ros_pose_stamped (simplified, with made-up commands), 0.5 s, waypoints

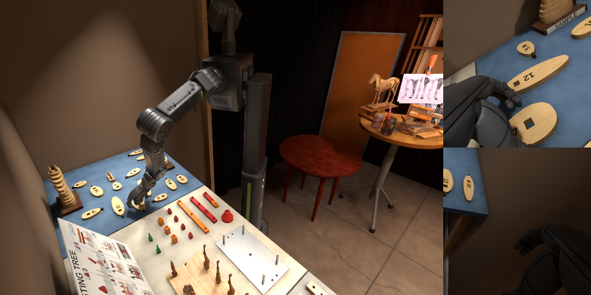R 431 -231 210, 0 0 -100, 96 30 0, 65, tips 12 0 104, 20 78 105, 6 78 106, -8 34 56, -18 33 50. L 328 483 30, 21 -12 -97, -48 -88 0, 64, tips 13 -1 105, 20 -78 105, 5 -78 105, -8 -34 55, -18 -33 50. Base. Camera -346 1079 789, 33 -80 -51, -93 -37 -2
right_pose: {position: {x: 0.4308, y: -0.2312, z: 0.2101}, orientation: {x: 0.593, y: 0.805, z: 0.000, w: 0.000}}
right_gripper: {position: 0.0651}
right_thumb: {thumb_x: 0.0122, thumb_y: 0.0004, thumb_z: 0.1041}
right_index: {index_x: 0.0198, index_y: 0.0779, index_z: 0.1051}
right_middle: {middle_x: 0.0056, middle_y: 0.0783, middle_z: 0.1056}
right_ring: {ring_x: -0.0082, ring_y: 0.0340, ring_z: 0.0557}
right_little: {little_x: -0.0176, little_y: 0.0330, little_z: 0.0499}
left_pose: {position: {x: 0.3283, y: 0.4831, z: 0.0299}, orientation: {x: 0.962, y: -0.245, z: 0.118, w: 0.032}}
left_gripper: {position: 0.0638}
left_thumb: {thumb_x: 0.0126, thumb_y: -0.0012, thumb_z: 0.1048}
left_index: {index_x: 0.0197, index_y: -0.0775, index_z: 0.1054}
left_middle: {middle_x: 0.0048, middle_y: -0.0776, middle_z: 0.1053}
left_ring: {ring_x: -0.0081, ring_y: -0.0341, ring_z: 0.0553}
left_little: {little_x: -0.0183, little_y: -0.0330, little_z: 0.0497}
base: {forward: 0.0000, left: 0.0000, turn_left: 0.000}

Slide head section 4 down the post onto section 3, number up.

right_pose: {position: {x: 0.4312, y: -0.2310, z: 0.2101}, orientation: {x: 0.593, y: 0.805, z: 0.000, w: 0.000}}
right_gripper: {position: 0.0653}
right_thumb: {thumb_x: 0.0123, thumb_y: 0.0004, thumb_z: 0.1041}
right_middle: {middle_x: 0.0056, middle_y: 0.0784, middle_z: 0.1055}
right_ring: {ring_x: -0.0082, ring_y: 0.0341, ring_z: 0.0557}
right_little: {little_x: -0.0174, little_y: 0.0329, little_z: 0.0500}
left_pose: {position: {x: 0.3282, y: 0.4846, z: 0.0122}, orientation: {x: 0.961, y: -0.246, z: 0.123, w: 0.015}}
left_gripper: {position: 0.0405}
left_thumb: {thumb_x: 0.0126, thumb_y: -0.0125, thumb_z: 0.1048}
left_index: {index_x: 0.0196, index_y: -0.0637, index_z: 0.1054}
left_middle: {middle_x: 0.0053, middle_y: -0.0639, middle_z: 0.1053}
left_ring: {ring_x: -0.0081, ring_y: -0.0341, ring_z: 0.0554}
left_little: {little_x: -0.0182, little_y: -0.0330, little_z: 0.0497}
